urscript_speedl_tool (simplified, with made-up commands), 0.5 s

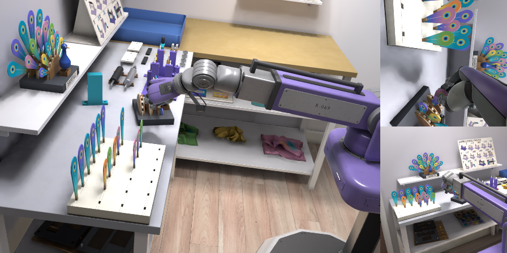R -47 620 1160, -18 70 69, -94 8 -33, 0, tips 15 42 122, 24 56 121, 6 53 123, -8 28 64, -17 31 56. Base. Camera 698, 5 51 86, 99 -11 0

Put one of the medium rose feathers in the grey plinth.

speedl(in_tool([-0.004, -0.001, 0.020, 0.00, 0.00, -0.03]), a=5)
rq_move(254)
set_thumb([0.000, 0.000, 0.000])
set_index([0.000, 0.000, 0.000])
set_middle([0.000, 0.000, 0.000])
set_ring([0.000, 0.000, 0.000])
set_little([0.000, 0.000, 0.000])
set_base([0.000, 0.000, 0.000])
